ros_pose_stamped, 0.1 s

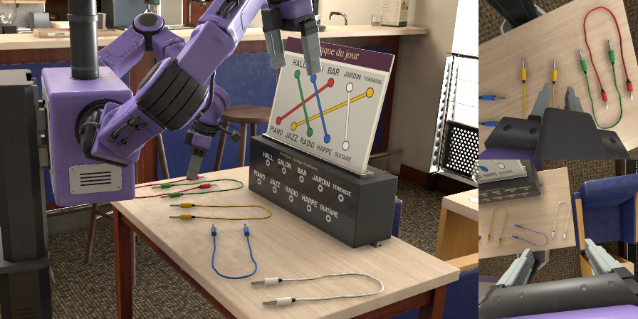R 398 -367 481, 25 3 -97, 25 -97 4, 94. L 347 147 104, -22 13 -97, 38 92 3, 30. Base. Camera -89 -1396 644, 33 90 -30, 94 -34 3
right_pose: {position: {x: 0.3983, y: -0.3667, z: 0.4810}, orientation: {x: 0.984, y: 0.127, z: 0.124, w: 0.003}}
right_gripper: {position: 0.0940}
left_pose: {position: {x: 0.3467, y: 0.1471, z: 0.1041}, orientation: {x: -0.191, y: -0.973, z: -0.041, w: 0.121}}
left_gripper: {position: 0.0296}
base: {forward: 0.0000, left: 0.0000, turn_left: 0.000}

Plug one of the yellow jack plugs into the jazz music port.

right_pose: {position: {x: 0.3978, y: -0.3662, z: 0.4814}, orientation: {x: 0.984, y: 0.127, z: 0.124, w: 0.003}}
left_pose: {position: {x: 0.3356, y: 0.1454, z: 0.0597}, orientation: {x: -0.125, y: -0.976, z: -0.023, w: 0.177}}
